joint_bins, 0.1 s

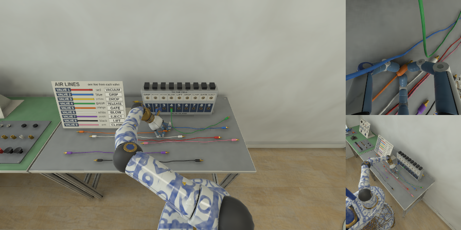R joints -67 82 -67 71 40 71 156, 548 196 858, 6 -54 -84, -82 -51 27, 20, tips 0 -18 133, 16 9 133, -15 9 133. Torso joints 572. Base. Head 0 48. Camera 19 151 1595, 67 0 -74, 0 -100 0

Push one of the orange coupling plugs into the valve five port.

128 128 128 128 128 128 128 20 128 130 128 127 127 128 130 127 128 128 128 128 128 128 128
